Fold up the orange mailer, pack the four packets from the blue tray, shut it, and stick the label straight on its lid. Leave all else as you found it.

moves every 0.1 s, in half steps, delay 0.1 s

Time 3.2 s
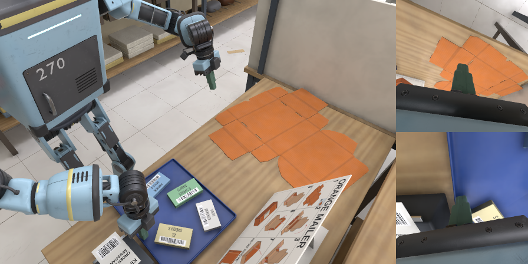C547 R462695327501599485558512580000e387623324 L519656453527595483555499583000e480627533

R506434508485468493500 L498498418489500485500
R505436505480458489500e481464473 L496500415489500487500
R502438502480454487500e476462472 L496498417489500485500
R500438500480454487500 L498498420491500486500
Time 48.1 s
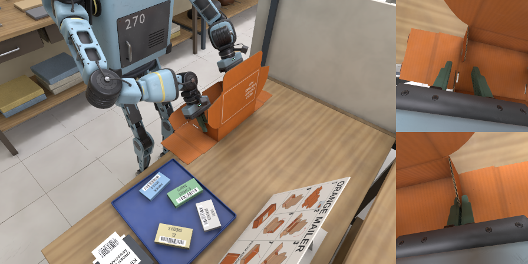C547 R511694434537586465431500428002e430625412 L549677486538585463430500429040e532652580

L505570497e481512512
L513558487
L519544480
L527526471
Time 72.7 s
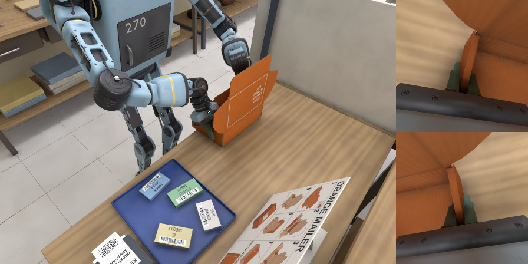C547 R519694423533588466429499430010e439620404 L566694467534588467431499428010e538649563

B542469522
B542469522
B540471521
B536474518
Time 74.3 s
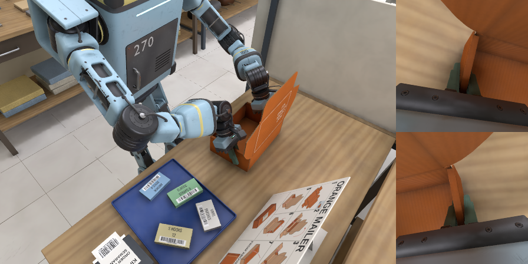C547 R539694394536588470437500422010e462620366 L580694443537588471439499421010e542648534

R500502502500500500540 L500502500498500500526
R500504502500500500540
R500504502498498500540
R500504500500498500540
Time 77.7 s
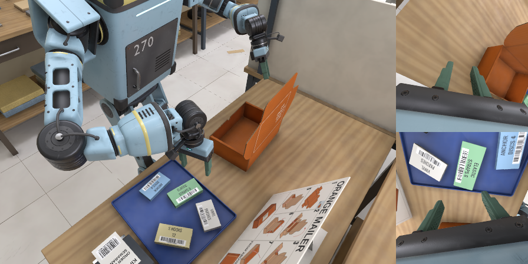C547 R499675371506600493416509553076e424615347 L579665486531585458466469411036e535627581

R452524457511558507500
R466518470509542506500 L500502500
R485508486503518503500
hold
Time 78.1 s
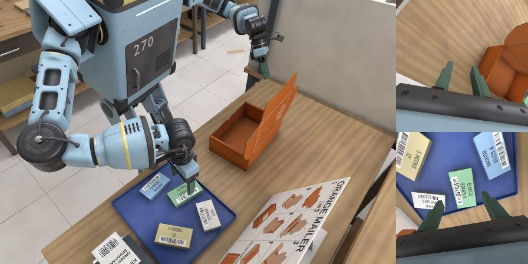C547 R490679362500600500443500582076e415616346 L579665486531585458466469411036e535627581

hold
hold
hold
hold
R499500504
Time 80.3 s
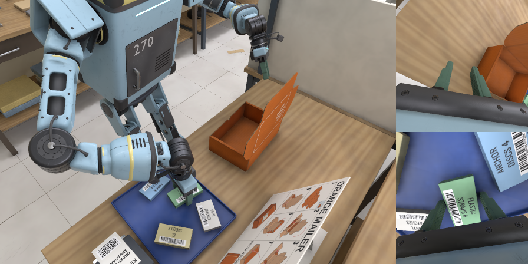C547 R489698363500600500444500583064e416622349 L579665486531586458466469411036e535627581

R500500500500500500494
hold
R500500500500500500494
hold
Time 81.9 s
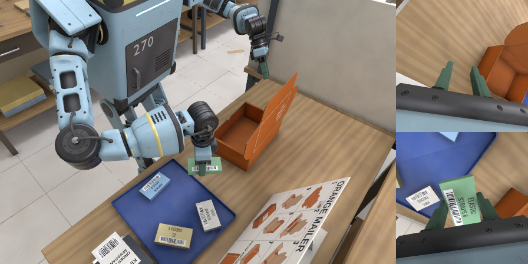C547 R506675377500600500500500600057e432621351 L579665486531586458466469411036e535627581

R549480546500548500500
R552480551500542500500
R557484558500534498500
R562488569500524498500
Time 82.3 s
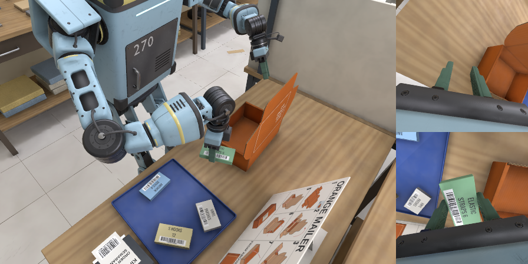C547 R518670388500600500533500594057e445623357 L579665486531586458466469411036e535627581

R565494576500518500500
R564498580500516500500
R564500582500514500500e572496561
R562500581500514500500
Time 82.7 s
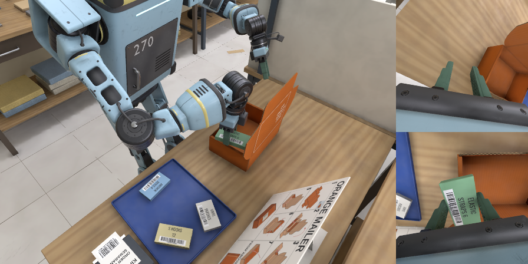C547 R532669405500600500547500588057e462625369 L579665486531586458466469411036e535627581

R562500581500514498500
R562502581500514498500
R562502580500514498500
R561512577498514498500
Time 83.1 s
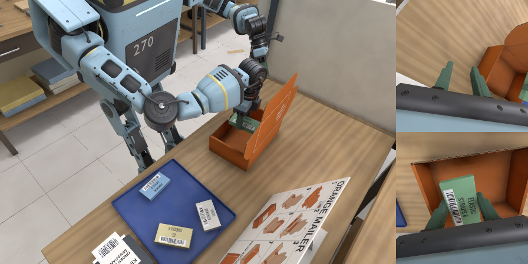C547 R546670423500600500556500583057e476623385 L579665486531586458466469411036e535627581

R556528572498514500500
R540558550500510500500
R521584525
R506594508
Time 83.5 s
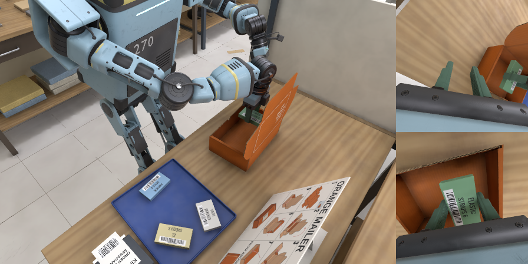C547 R557682436499600500563501577057e486623407 L579665486531586458466469411036e535627581

R500584502
R498552500
hold
R500502498
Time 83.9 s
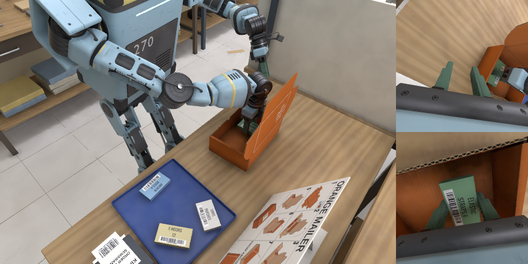C547 R557693437500600500563500578057e485626411 L579665486531586458466469411036e535627581

hold
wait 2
R497508495
R494518490e496504491
R492522490e496506491
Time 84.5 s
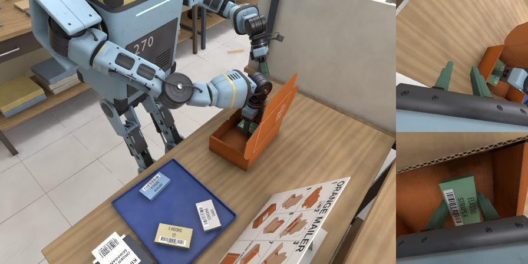C547 R556694436500600500563500578057e485626411 L579665486531586458466469411036e535627581

R494520490e495506493
R495512495e497504497
hold
hold
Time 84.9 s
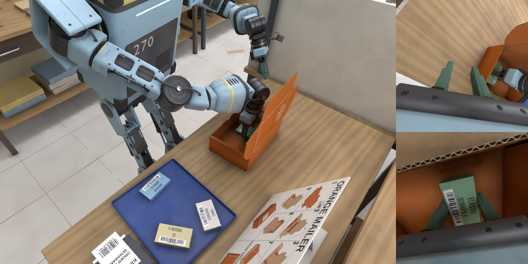C547 R555698434500600500563500578057e484628410 L579665486531586458466469411036e535627581

hold
R500500502500500500519
hold
R500500500
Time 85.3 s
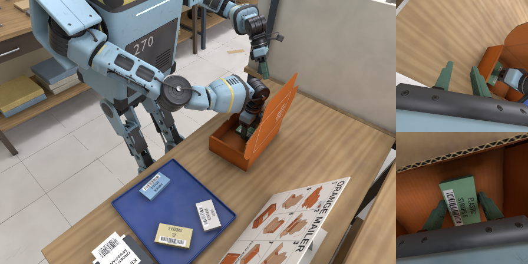C547 R555698434500600500563500578072e484628410 L579665486531586458466469411036e535627581

hold
R500496500
R500472500
R502444498
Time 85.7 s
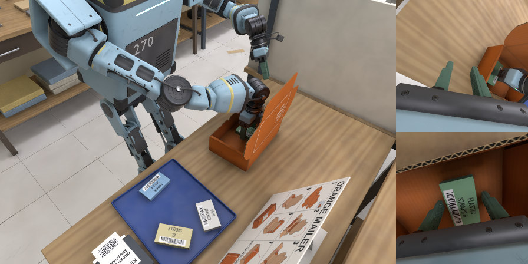C547 R555697434500600500563500578076e484628410 L579665486531586458466469411036e535627581

R502418498
R497408495
R482410478500502500500
R466428460
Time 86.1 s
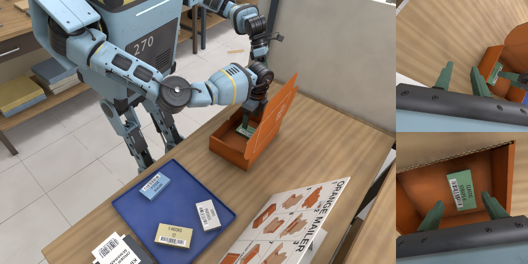C547 R554679433500600500563500578076e484624403 L579665486531585458466469411036e535627581

R450458440500504502500e465502418
R439482425500506502500e450510413 L500500500
R434494420502506502500e439516417
R434496422502506500500e435514424
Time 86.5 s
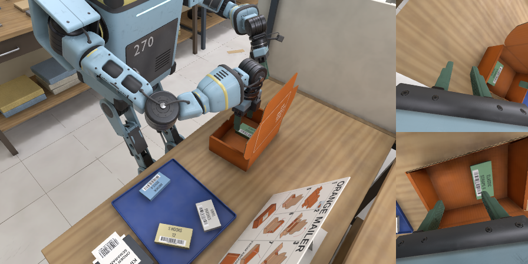C547 R543670419500600500566500575076e477624386 L579665486531586458466469411036e535627581

R432500421500506500500
R432498419500508502500
R433498423500512502500
R431500425500518502500
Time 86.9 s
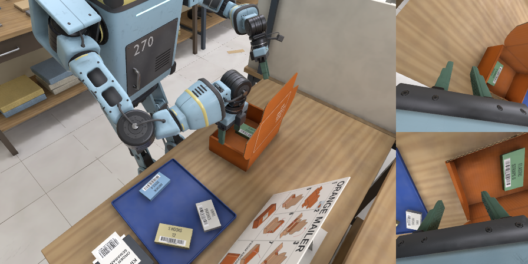C547 R528670402500600500570500571076e461627370 L579665486531585458466469411036e535627581

R428502427500524502500
R429502425500530500500e418498453
R431502425500532500500e417494457
R436504422500534502500e420492466
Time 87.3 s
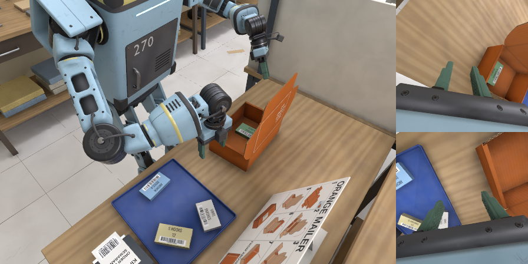C547 R512670385501600500583500556076e444628359 L579665486531585458466469411036e535627581

R451512417502530502500
R471518409500526500500
R494528406500520500500
R515530405500516500500
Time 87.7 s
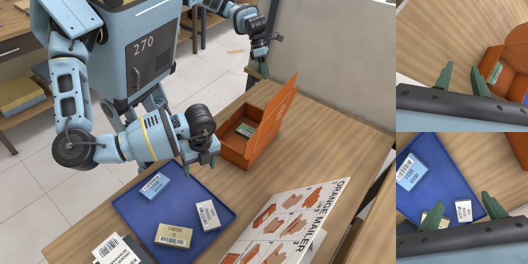C547 R503673367500600500593500537076e428626353 L579665486531586458466469411036e535627581

R525532405500512502500
R527530416498510502500
R518518449498506500500
hold
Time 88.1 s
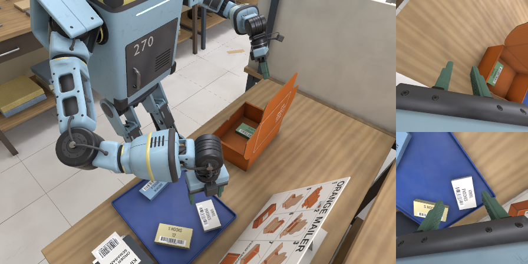C547 R508679348499600500596501528076e431625353 L579665486531586458466469411036e535627581

hold
R500500502
R500506498
R506530493
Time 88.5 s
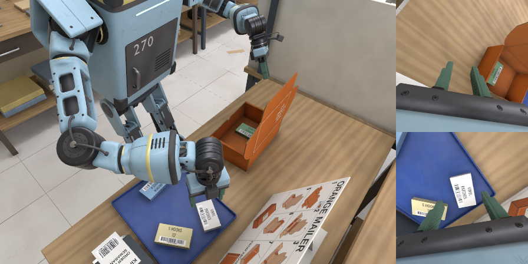C547 R508679347500600500596500528076e432625353 L579665486531586458466469411036e535627581

R509554488
R507564489
R504560491
R503552497
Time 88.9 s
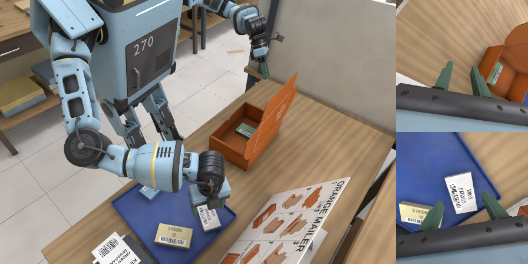C547 R510691344500600500596500528076e434628355 L579665486531586458466469411036e535627581

R500540498
R500520500
R500506500
hold
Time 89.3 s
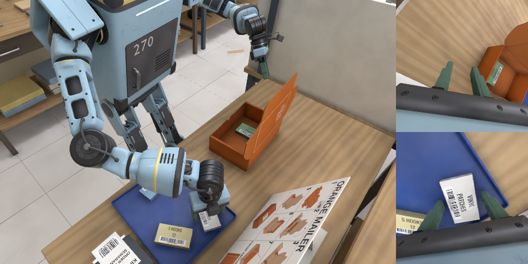C547 R510698344500600500596500528076e435631358 L579665486531586458466469411036e535627581

hold
R500500500500500500494
hold
R500500500500500500494
hold
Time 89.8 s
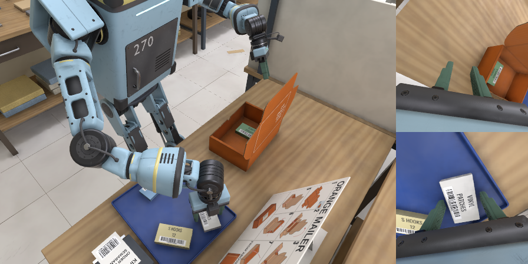C547 R510698344500600500596500528064e435631358 L579665486531586458466469411036e535627581

R500500500500500500494
hold
R500500500500500500494
hold
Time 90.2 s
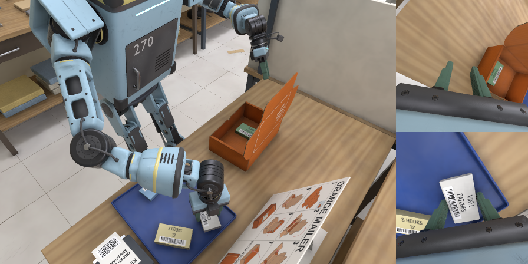C547 R510698344500600500596500528055e435631358 L579665486531586458466469411036e535627581

R500500500500500500494
hold
R500486500e498488491
R500458500500500500504
R498434510500498500500
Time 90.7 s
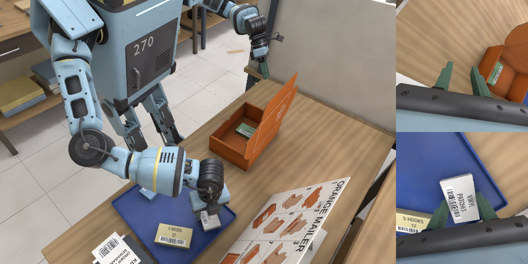C547 R510696344500600500596500528054e435630357 L579665486531586458466469411036e535627581

R489422530500494500500
R482426553502490500500
R475440574502486500500
R474452588500484500500
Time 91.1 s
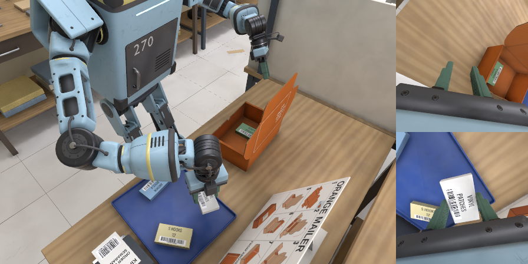C547 R507680353500600500594500533053e430626353 L579665486531586458466469411036e535627581

R480456596500484500500
R497462596502480502500e520500504
R519470597502474502500e546502512
R545480592502472500500e568506524
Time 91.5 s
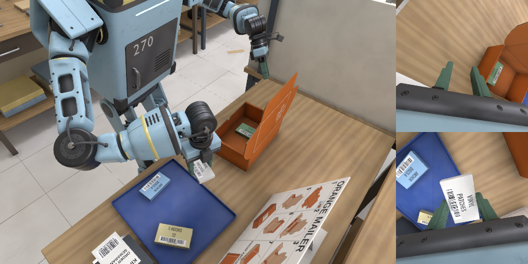C547 R504671373500600499588500547053e429626353 L579665486531586458466469411036e535627581

R563490584502472500500e583506533
R572496580500470500500e587502540
R575498576500470500500
R576500574500476498500
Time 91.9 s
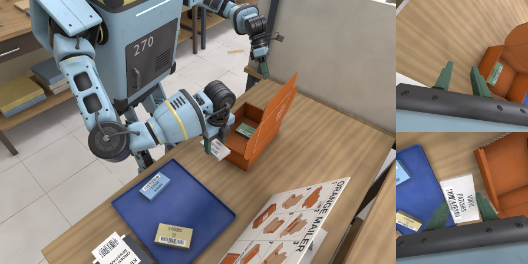C547 R518669392499600500575501566053e447627360 L579665486531586458466469411036e535627581

R576502572500482498500
R576508570500486498500
R577516569500488500500
R563540557500490500500
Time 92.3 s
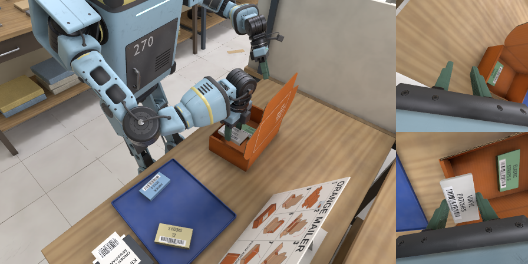C547 R535670408499600500566500575053e465626373 L579665486531586458466469411036e535627581

R541574538
R519594517e505526532
R505598505500500498500
R500582500
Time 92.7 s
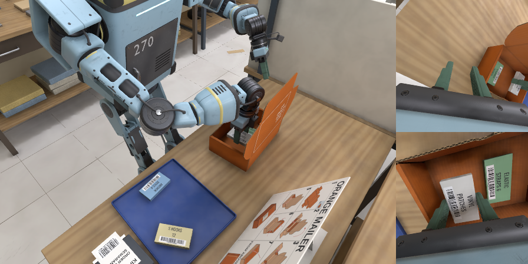C547 R544686415499600500563501578053e473628385 L579665486531586458466469411036e535627581

R498562500
R498538500
R498518500
hold
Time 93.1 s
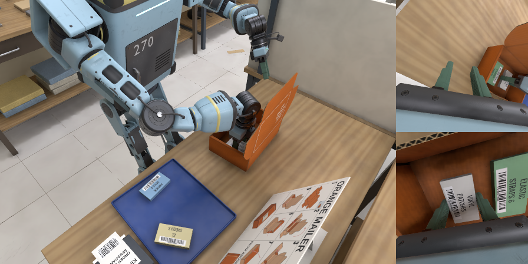C547 R543698415500600500563500578053e472633389 L579665486531586458466469411036e535627581

hold
hold
R500500498500500500523
hold
hold
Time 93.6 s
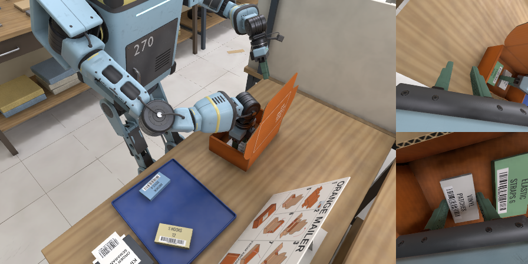C547 R543698415500600500563500578065e472633389 L579665486531586458466469411036e535627581

hold
R500484500
R500454500
R500426500
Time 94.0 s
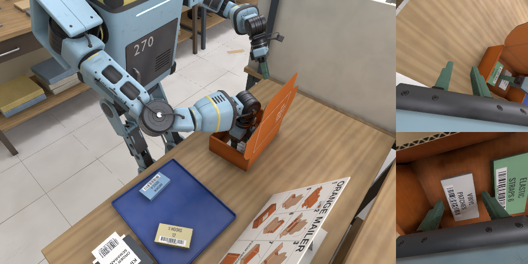C547 R543693415500600500563500578076e472632387 L579665486531586458466469411036e535627581

R500406500e508464473
R489406485500494500500
R468422462500484500500
R448448441500474502500
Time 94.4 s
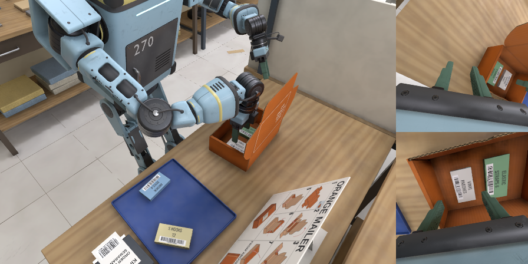C547 R541676413501600500560500580076e472627382 L579665486531585458466469411036e535627581

R436474428500468502500
R429492423500466500500
R426498420500464500500
R424500426500462502500e422484437
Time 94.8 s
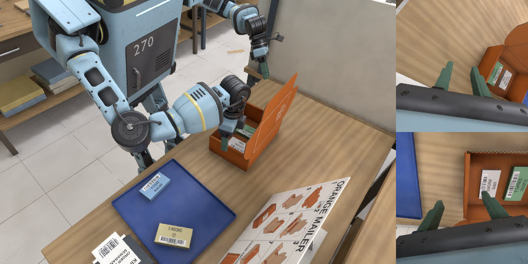C547 R527670397501600500539500592076e459625367 L579665486531586458466469411036e535627581

R421504433500460502500
R419508443500456502500
R414512452500452502500
R413514458502450500500
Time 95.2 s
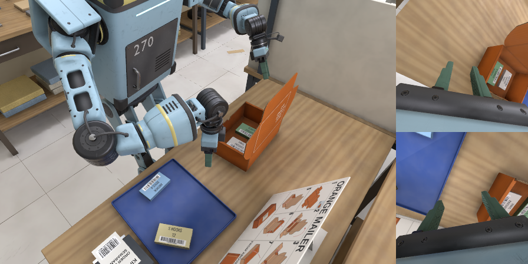C547 R509672383500600499508501600076e441622354 L579665486531585458466469411036e535627581

R410514461500450500500
R410516463500448500500
R411516466500448502500
R409516465500448502500
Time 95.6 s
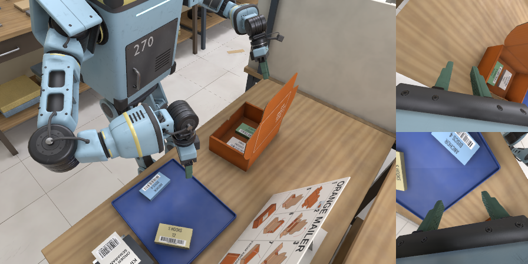C547 R489675374500600500469500595076e420618347 L579665486531585458466469411036e535627581

R410516463500448500500
R408516463500450500500
R410514463500450502500
R430512472500460502500
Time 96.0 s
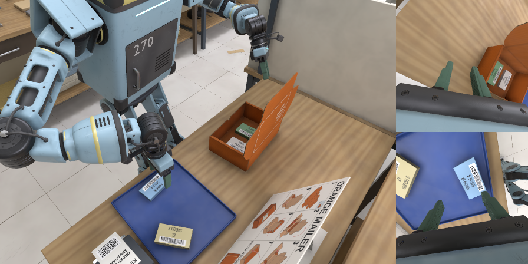C547 R469678367500600500435500576076e399611346 L579665486531585458466469411036e535627581

R468506487500480500500
hold
hold
hold
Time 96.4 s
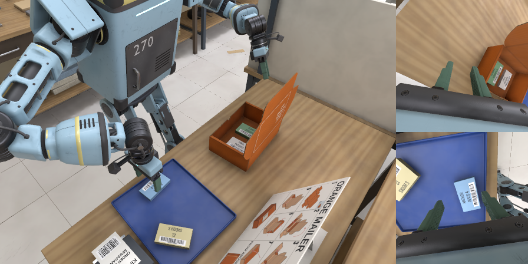C547 R463680364500600500425500566076e390606347 L579665486531586458466469411036e535627581

hold
R500528508500496500492
R502556519500494500500
R504566519500494500500
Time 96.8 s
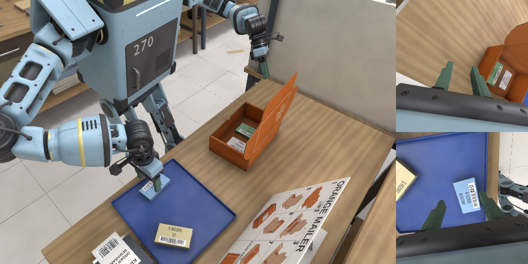C547 R463684365500600500424500565068e391608347 L579665486531586458466469411036e535627581

R503562513500494500500e518524504
R501552506e514516503
R500538502
R500522502
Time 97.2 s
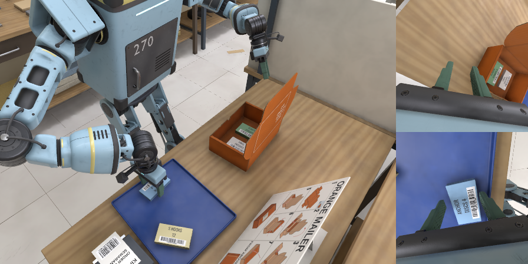C547 R463696367500600500422500562068e394613348 L579665486531586458466469411036e535627581

hold
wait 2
R498500500500500500494
hold
R500500500
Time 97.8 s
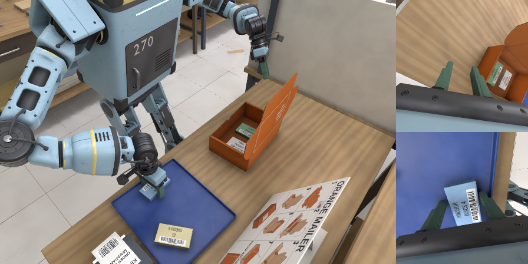C547 R463698368500600500422500563068e395614348 L579665486531586458466469411036e535627581

R500500500500500500494
hold
R500500498500500500494
hold
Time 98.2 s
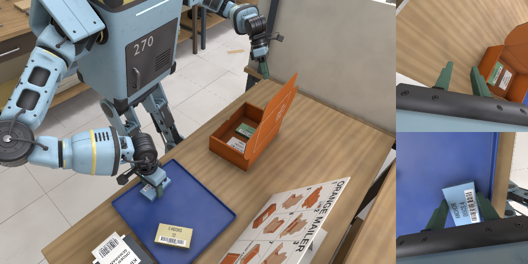C547 R463698368500600500422500562056e395614348 L579665486531586458466469411036e535627581

hold
R500486500
R500458500500500500494
R509438504500508500500
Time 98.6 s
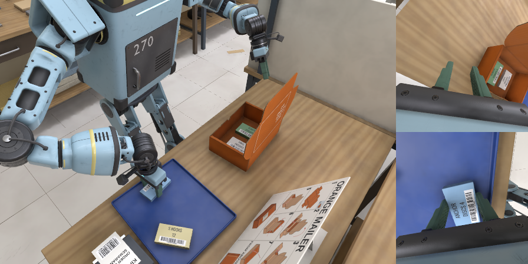C547 R463697368500600500422500562054e394614348 L579665486531586458466469411036e535627581

R527432508500520500500
R549442517500532500500
R572458524500542500500
R582472527500548500500
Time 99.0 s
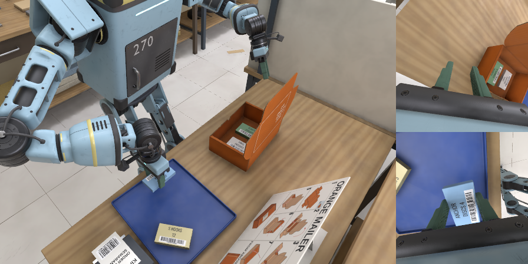C547 R469683370500600500432501573054e397612346 L579665486531586458466469411036e535627581

R584476527502550500500
R582476527500552500500
R582478529500552500500e586518511
R580478528500550500500
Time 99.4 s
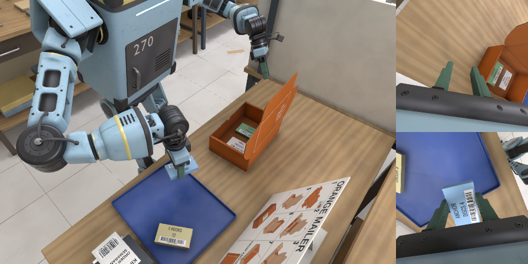C547 R487677375500600500464500593054e416619348 L579665486531586458466469411036e535627581

R580478528500550500500
R581478531500552498500
R579480532500552498500
R575482539500548500500
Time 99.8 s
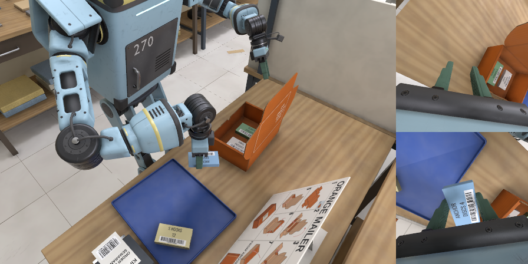C547 R505673382500600500502500600054e434622352 L579665486531586458466469411036e535627581

R575486552500540500500
R576490564500532498500
R572494573498524498500
R568498581500520500500e579500559
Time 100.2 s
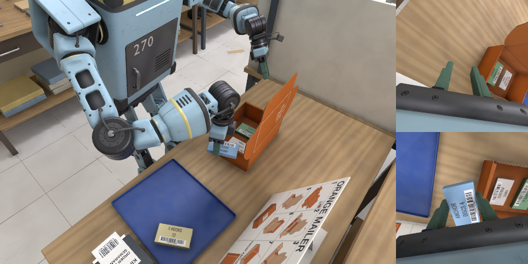C547 R522669393500600500533500594054e452624361 L579665486531586458466469411036e535627581

R565500586500520500500e576496562
R563500586500518500500
R565500586500518498500
R565502584500520498500
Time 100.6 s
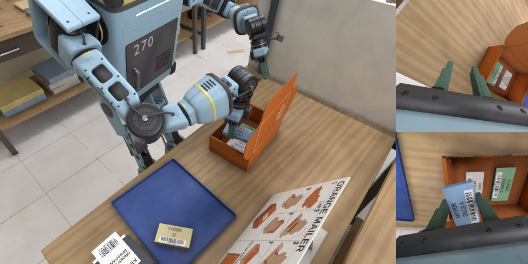C547 R536669411499600500547500588054e469624376 L579665486531586458466469411036e535627581

R565504586500520500500
R557522576500518500500
R547552564500514498500
R530578540498508498500
